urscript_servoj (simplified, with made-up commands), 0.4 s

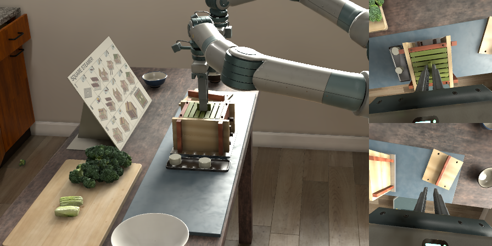R joints 114 43 -107 91 -73 89 46, 644 -287 164, 0 0 -100, 0 -100 0, 20. L joints 104 12 -95 79 104 -90 -113, 653 1 146, 0 0 -100, 0 -100 0, 10. Torso joints 629. Base. Camera 303 1793 976, 20 -88 -44, -98 -20 -5
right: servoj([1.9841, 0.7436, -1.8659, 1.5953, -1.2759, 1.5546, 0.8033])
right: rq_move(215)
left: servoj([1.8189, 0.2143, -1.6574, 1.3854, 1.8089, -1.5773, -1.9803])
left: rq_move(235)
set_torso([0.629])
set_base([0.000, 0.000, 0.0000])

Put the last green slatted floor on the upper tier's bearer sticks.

left: servoj([1.8033, 0.2168, -1.6648, 1.3939, 1.7957, -1.5617, -1.9766])
left: rq_move(255)
